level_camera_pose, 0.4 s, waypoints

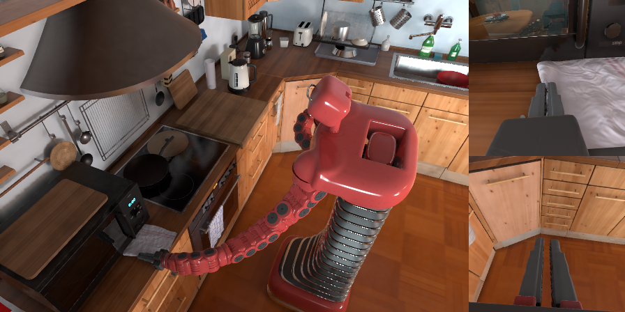R 604 1158 1714, 30 59 75, 93 0 -37, 8. L -462 1292 702, -91 27 31, 32 0 95, 2. Camera 2206, -2 69 72, 100 3 0
R651789679530559575593500463008 L385823426409527531532500595002

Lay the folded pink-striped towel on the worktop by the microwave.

R651789679530559575593500463009 L385823426409527531532501595028
